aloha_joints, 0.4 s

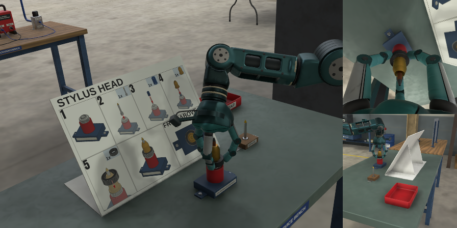R joints -39 49 52 38 -90 107, 475 402 942, 0 0 -100, 42 -91 1, 40, tips 0 -28 152, 24 14 152, -25 14 152. Torso joints 724. Camera -39 997 1448, 67 -60 -43, -69 -71 -8
[-0.674, 0.848, 0.911, 0.669, -1.565, 1.872, 0.27, 0.000, -0.028, 0.152, 0.024, 0.014, 0.152, -0.025, 0.014, 0.152, 0.724]

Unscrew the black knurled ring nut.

[-0.671, 0.863, 0.883, 0.684, -1.590, 1.821, 0.33, 0.000, -0.033, 0.153, 0.029, 0.017, 0.153, -0.030, 0.017, 0.152, 0.724]
